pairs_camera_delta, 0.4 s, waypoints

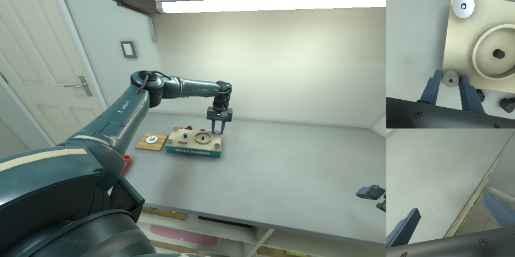R 421 175 255, 57 35 75, 59 46 -66, 110. L 122 13 648, 1 83 56, -97 -12 20, 32. Base. Head 39 34. Camera 441, 0 -83 -56

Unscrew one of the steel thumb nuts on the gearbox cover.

R: position x=+0 y=+0 z=+0 | L: position x=+0 y=+0 z=+0 rotation rx=+0.5 ry=+47.1 rz=+31.4 | base forward=+0 left=+0 turn_left=+0.0 | head pan=-0.1 tilt=+0.0
